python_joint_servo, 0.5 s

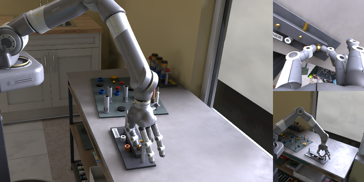R joints 31 56 -37 94 30 53 -19, 372 -494 60, 0 0 -100, 12 -99 0, 12, tips 0 -19 176, 30 97 176, 0 17 178, -30 100 175. Torso joints 817. Base. Camera -284 -1272 759, 57 71 -42, 80 -60 6
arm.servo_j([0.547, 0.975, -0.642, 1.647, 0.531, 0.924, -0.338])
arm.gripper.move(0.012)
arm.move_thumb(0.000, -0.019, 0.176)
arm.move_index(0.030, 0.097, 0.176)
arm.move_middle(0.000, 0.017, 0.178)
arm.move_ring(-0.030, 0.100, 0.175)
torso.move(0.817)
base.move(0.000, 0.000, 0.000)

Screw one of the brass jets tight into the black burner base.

arm.servo_j([0.612, 0.936, -0.546, 1.645, 0.428, 0.879, -0.693])
arm.gripper.move(0.018)
arm.move_thumb(0.000, -0.022, 0.176)
arm.move_middle(0.000, 0.020, 0.178)
arm.move_ring(-0.030, 0.099, 0.175)
base.move(0.000, 0.000, -0.001)
